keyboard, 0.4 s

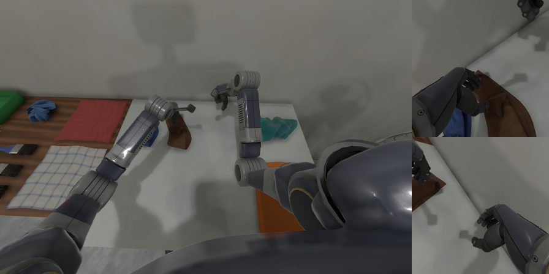R 71 528 527, -1 100 1, -42 -1 91, 36, tips 15 21 124, 21 72 125, 4 73 125, -13 73 122, -28 75 109. L -142 568 459, 0 100 0, 7 0 -100, 43, tips 15 -18 124, 21 -76 125, 4 -75 125, -13 -76 122, -28 -78 109. Base. Head -17 57. Camera 1431, 0 84 54, 100 0 0

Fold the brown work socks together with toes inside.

R> x1 L> a14 f4 w36 q8 x1
